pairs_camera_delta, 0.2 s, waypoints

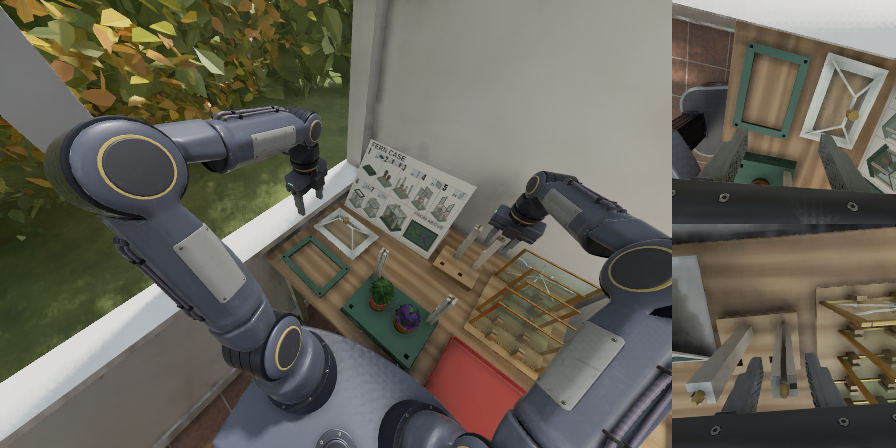R 488 61 680, 1 64 77, 74 51 -43, 40. L -72 -61 638, 0 63 77, 58 -63 51, 68. Base. Camera 740, 0 -63 -77

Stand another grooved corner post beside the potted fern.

R: position x=-1 y=+6 z=+8 rotation rx=+0.1 ry=+0.0 rz=+0.0 | L: position x=+0 y=+0 z=+0 rotation rx=+0.1 ry=+0.0 rz=+0.0 | base forward=+0 left=+0 turn_left=+0.0
